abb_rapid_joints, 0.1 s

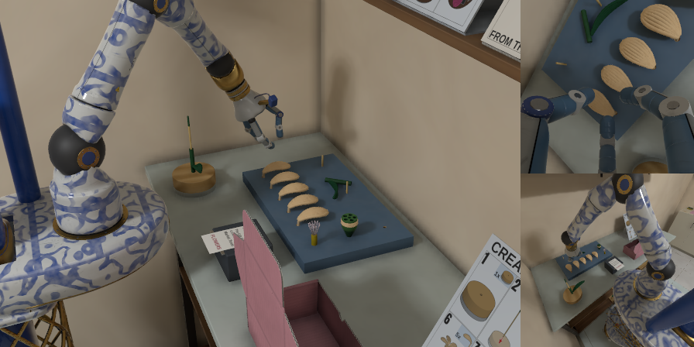R joints -19 31 16 109 -58 33 -104, 551 203 174, 46 -11 -88, -89 -8 -46, 32, tips 0 -24 147, 21 12 146, -21 12 146. Torso joints 583. Base. Camera 23 -1288 958, 27 83 -49, 94 -34 -4
MoveAbsJ [-19.0,31.2,15.8,108.9,-58.2,33.2,-104.1], vmax, fine, tool0;
g_MoveTo 32.2;
Set_thumb [0.0,-24.2,147.0];
Set_index [20.9,12.2,146.4];
Set_middle [-20.6,12.1,146.5];
Set_torso [583.2];
Set_base [0.0,0.0,0.0];

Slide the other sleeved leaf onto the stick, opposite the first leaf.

MoveAbsJ [-8.4,39.2,22.1,94.6,-45.5,39.1,-121.4], vmax, fine, tool0;
g_MoveTo 32.7;
Set_thumb [0.0,-23.8,146.6];
Set_index [21.1,12.1,146.5];
Set_middle [-20.5,11.9,146.4];
Set_base [0.1,-0.1,0.0];
